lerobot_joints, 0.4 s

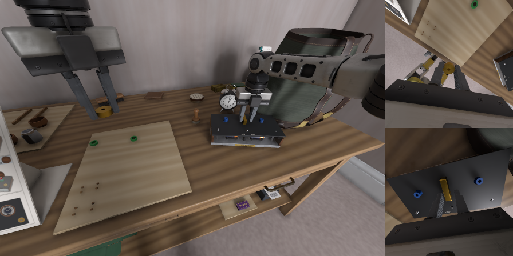R joints 103 25 -111 55 108 -84 31, 587 -216 868, 0 0 -100, -7 -100 0, 28. L joints 122 44 -86 109 -58 107 -69, 345 164 1051, 0 1 -100, 64 -77 -1, 26. Torso joints 291. Base. Head 0 38. Camera 126 0 1177, 79 0 -61, 0 -100 0
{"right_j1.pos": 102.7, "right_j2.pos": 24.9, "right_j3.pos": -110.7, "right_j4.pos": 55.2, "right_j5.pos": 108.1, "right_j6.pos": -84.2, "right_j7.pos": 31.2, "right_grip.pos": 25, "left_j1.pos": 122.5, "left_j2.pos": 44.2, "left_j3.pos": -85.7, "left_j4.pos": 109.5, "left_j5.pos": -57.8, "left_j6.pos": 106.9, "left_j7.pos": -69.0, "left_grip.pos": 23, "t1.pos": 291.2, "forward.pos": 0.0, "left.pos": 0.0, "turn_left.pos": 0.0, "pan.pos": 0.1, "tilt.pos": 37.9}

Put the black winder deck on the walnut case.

{"right_j1.pos": 105.8, "right_j2.pos": 26.5, "right_j3.pos": -110.4, "right_j4.pos": 57.2, "right_j5.pos": 106.1, "right_j6.pos": -84.9, "right_j7.pos": 36.7, "right_grip.pos": 19, "left_j1.pos": 122.5, "left_j2.pos": 44.2, "left_j3.pos": -85.7, "left_j4.pos": 109.5, "left_j5.pos": -57.8, "left_j6.pos": 106.9, "left_j7.pos": -69.0, "left_grip.pos": 0, "t1.pos": 291.1, "forward.pos": -0.2, "left.pos": 0.0, "turn_left.pos": 0.0, "pan.pos": 0.2, "tilt.pos": 37.9}
